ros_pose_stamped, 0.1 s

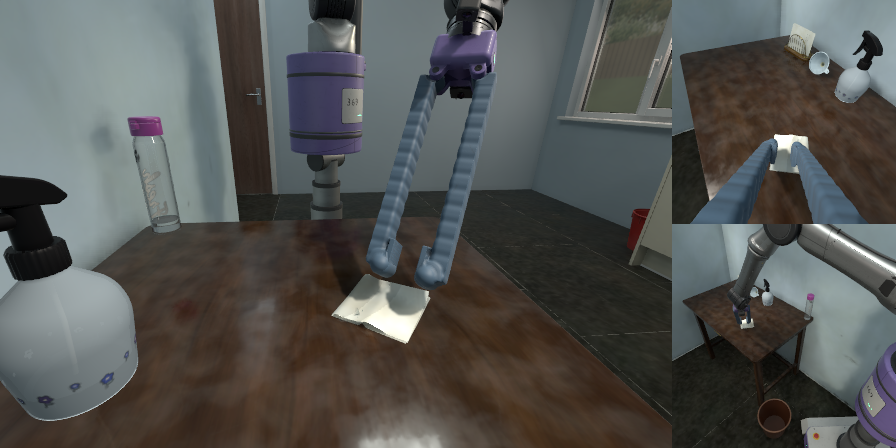R 730 -665 800, 9 -57 -82, -99 -16 0, 29. Camera 880 -979 983, -60 71 -37, 76 65 0
pose: {position: {x: 0.7300, y: -0.6655, z: 0.8000}, orientation: {x: 0.726, y: -0.617, z: 0.232, w: 0.197}}
gripper: {position: 0.0289}

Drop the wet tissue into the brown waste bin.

pose: {position: {x: 0.7306, y: -0.6700, z: 0.7962}, orientation: {x: 0.726, y: -0.617, z: 0.232, w: 0.197}}
